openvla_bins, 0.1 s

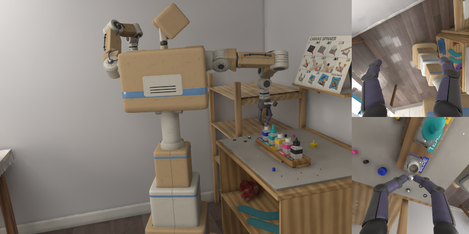R 523 34 1893, 9 96 25, -85 20 -49, 11, tips 0 -14 146, 0 14 146. L -264 -284 2142, 8 97 24, 99 -4 -15, 126, tips 0 75 146, 0 -74 147. Base. Camera 679, -8 -97 -24

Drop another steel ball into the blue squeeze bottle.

130 130 124 128 128 128 0 128 128 128 128 128 128 128 128 128 128 128 128 255 128 128 128 128 128 128 128 128 128
